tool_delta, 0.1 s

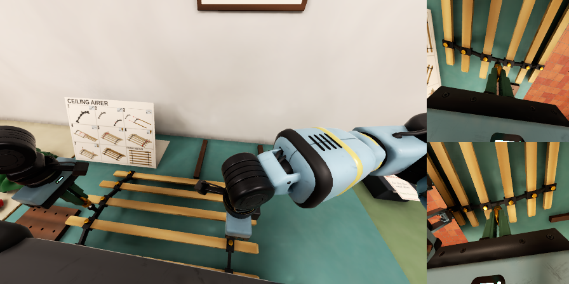R 54 417 125, 0 100 0, 12 0 99, 7. L -383 402 180, 1 100 -1, -11 0 -99, 6. Base. Head 8 44. Camera 562, 0 69 72, 100 0 0

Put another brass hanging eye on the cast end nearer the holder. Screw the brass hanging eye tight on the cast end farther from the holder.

R500500500500500500494 L500499508500500500494 E501500
